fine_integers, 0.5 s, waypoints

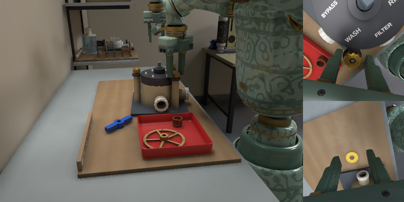R 463 -261 218, -1 -1 -100, -99 10 1, 44. L 446 74 153, -1 -1 -100, -87 -49 1, 38. Base. Camera 621 858 372, -11 -92 -37, -99 12 -2
46283,-26144,21829,20998,-23248,2,4399,44596,7385,15299,27052,-15729,-35,3789,0,0,0

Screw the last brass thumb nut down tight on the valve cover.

46284,-26113,21841,20998,-23248,5,4399,44564,7479,15229,27146,-15588,-94,0,-1,-1,0
